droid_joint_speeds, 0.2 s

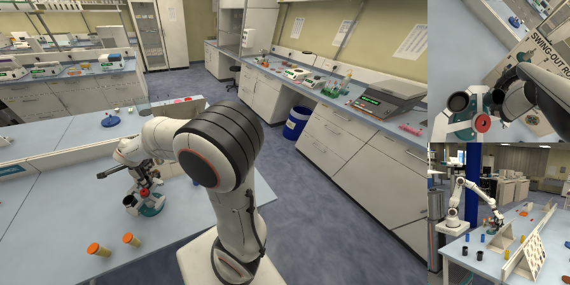R joints -27 7 121 -31 33 33, 534 220 126, -16 -1 -99, 99 6 -16, 44, tips 21 35 176, 34 100 178, 9 100 177, -14 61 79, -31 60 72. Torso joints 537. Base. Camera 13 116 759, 63 -37 -68, -50 -86 0

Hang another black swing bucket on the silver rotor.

[-0.01, 0.07, 0.03, -0.05, -0.11, 0.12, 0.79, 0.000, 0.000, 0.000, 0.000, 0.000, 0.000, 0.000, 0.000, 0.000, 0.000, 0.000, 0.000, 0.000, 0.000, 0.000, 0.000, 0.000, 0.000, 0.00]
